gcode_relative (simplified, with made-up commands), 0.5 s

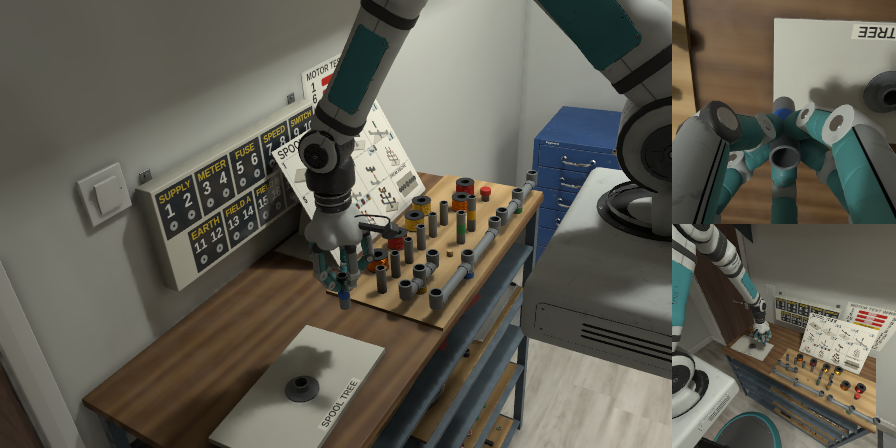R 517 62 158, 0 0 -100, 75 66 0, 14, tips 0 -14 145, 13 -5 146, 9 13 146, -9 13 146, -14 -5 146. Base. Camera 12 757 767, 51 -70 -50, -84 -54 -10

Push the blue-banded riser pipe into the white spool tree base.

G91 G1 X15.7 Y111.2 Z-5.3 A-0.1 B0.0 C-1.1 S0.0
M100 (index) 0.1 1.3 -0.1
M100 (middle) 0.1 -1.0 0.0
M100 (ring) -1.1 -1.0 0.0
M100 (little) 0.0 1.3 -0.1
